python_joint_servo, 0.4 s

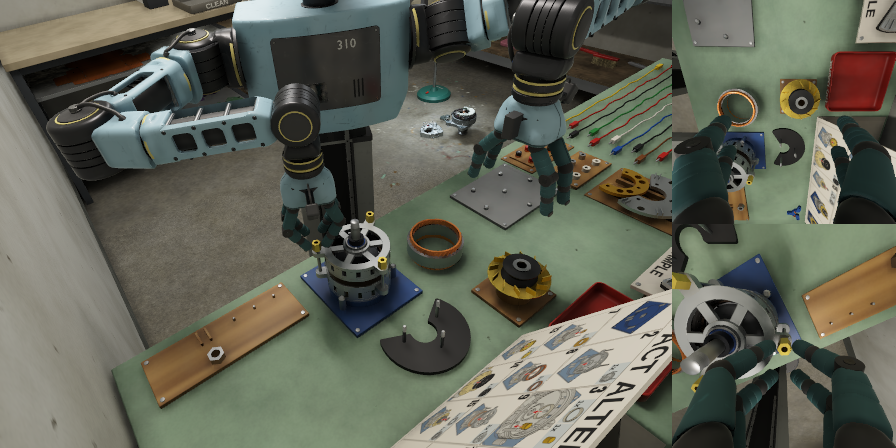R joints 87 34 -85 120 -90 94 -8, 367 -66 124, 0 0 -100, 5 -100 0, 16, tips 19 -16 131, 19 16 131, -19 15 131, -19 -14 131. L joints 128 59 -114 113 -69 91 80, 423 241 221, 0 0 -100, 87 49 0, 110, tips 19 63 131, 19 -63 131, -19 -63 131, -19 63 132. Torso joints 695. Base. Camera 917 -51 611, -76 3 -65, 11 99 -9
right.servo_j([1.521, 0.594, -1.481, 2.089, -1.577, 1.648, -0.132])
right.gripper.move(0.016)
right.move_thumb(0.019, -0.016, 0.131)
right.move_index(0.019, 0.016, 0.131)
right.move_middle(-0.019, 0.015, 0.131)
right.move_ring(-0.019, -0.014, 0.131)
left.servo_j([2.234, 1.028, -1.987, 1.977, -1.210, 1.594, 1.398])
left.gripper.move(0.110)
left.move_thumb(0.019, 0.063, 0.131)
left.move_index(0.019, -0.063, 0.131)
left.move_middle(-0.019, -0.063, 0.131)
left.move_ring(-0.019, 0.063, 0.132)
torso.move(0.695)
base.move(0.000, 0.000, 0.000)

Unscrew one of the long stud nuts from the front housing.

right.servo_j([1.517, 0.575, -1.477, 2.083, -1.582, 1.649, 0.192])
right.gripper.move(0.000)
right.move_thumb(0.019, 0.000, 0.124)
right.move_index(0.019, -0.005, 0.120)
right.move_middle(-0.019, -0.007, 0.120)
right.move_ring(-0.019, 0.008, 0.120)
left.move_thumb(0.019, 0.064, 0.131)
left.move_index(0.019, -0.064, 0.131)
left.move_middle(-0.019, -0.064, 0.131)
